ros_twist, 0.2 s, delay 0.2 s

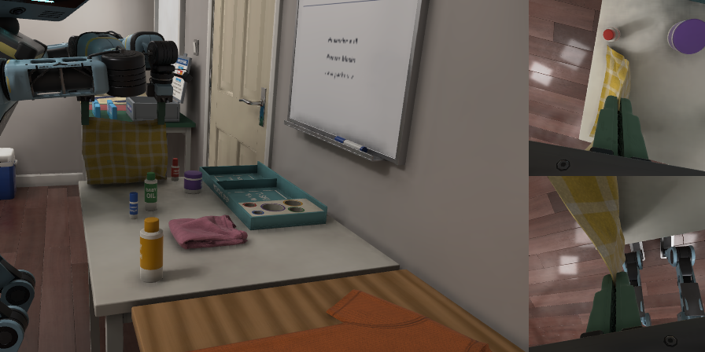R 305 73 991, -2 15 -99, 5 -99 -15, 2. L 527 87 992, 0 14 -99, 5 -99 -14, 2. Base. Camera 328 -1443 1248, 33 91 -26, 94 -32 7

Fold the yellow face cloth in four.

right_twist: {linear: {x: 0.008, y: -0.088, z: -0.061}, angular: {x: 0.00, y: 0.00, z: 0.00}}
right_gripper: {position: 0.005}
left_twist: {linear: {x: 0.004, y: -0.090, z: -0.063}, angular: {x: 0.00, y: 0.00, z: 0.00}}
left_gripper: {position: 0.005}
cmd_vel: {linear: {x: 0.000, y: 0.000}, angular: {z: 0.00}}
